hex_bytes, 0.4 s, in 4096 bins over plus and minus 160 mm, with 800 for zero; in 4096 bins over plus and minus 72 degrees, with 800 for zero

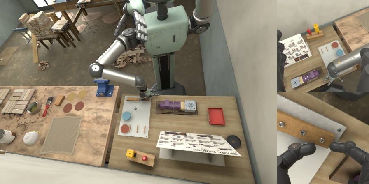R -146 1058 532, 3 100 1, 92 -3 39, 21, tips 0 -20 130, 23 102 129, 0 18 131, -23 103 129. L -123 380 506, -35 61 -71, -83 15 53, 126, tips 0 76 145, 23 -74 147, 0 -74 147, -23 -74 147. Base. Camera 1087, -18 85 49, 98 21 0

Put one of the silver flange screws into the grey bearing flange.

7FB7FE8947FC7FB7F9DA98007DE7F880080C8018007F37FF8008087EF800800800800800800000800800800800800800800800800800800800800800800
